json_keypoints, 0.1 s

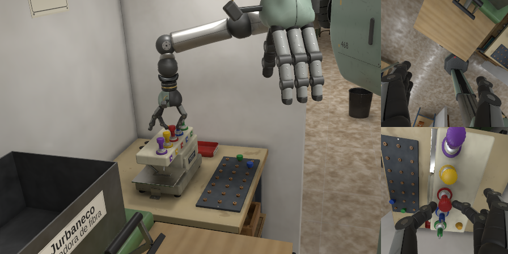R 562 -536 237, 2 0 -100, 96 -28 2, 30, tips 0 -24 145, 23 82 143, 0 23 147, -23 82 143. L 443 300 624, 0 0 -100, 0 -100 0, 126, tips 0 76 145, 23 -74 147, 0 -74 147, -23 -74 147. Base. Camera 678 895 803, -12 -92 -37, -99 16 -7
{"right": {"points": [560.5, -535.0, 356.6, 538.6, -528.6, 236.2, 586.1, -542.5, 237.0], "thumb": [0.0, -24.2, 144.8], "index": [23.0, 82.1, 142.6], "middle": [0.0, 23.0, 146.6], "ring": [-23.0, 81.6, 142.7]}, "left": {"points": [442.7, 299.9, 743.8, 442.6, 226.9, 623.7, 442.5, 373.0, 623.8], "thumb": [0.0, 75.7, 144.9], "index": [23.0, -74.1, 146.5], "middle": [0.0, -74.1, 146.5], "ring": [-23.0, -74.1, 146.5]}, "base": [0.0, 0.0, 0.000]}

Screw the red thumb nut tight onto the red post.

{"right": {"points": [559.8, -535.4, 357.4, 535.3, -539.9, 237.0, 588.1, -530.3, 237.8], "thumb": [0.0, -25.6, 144.7], "index": [23.0, 96.9, 133.8], "middle": [0.0, 25.2, 146.6], "ring": [-23.0, 97.4, 133.6]}, "left": {"points": [442.5, 300.4, 743.7, 442.5, 227.2, 623.8, 442.4, 373.3, 623.7]}, "base": [0.1, 0.1, 0.000]}
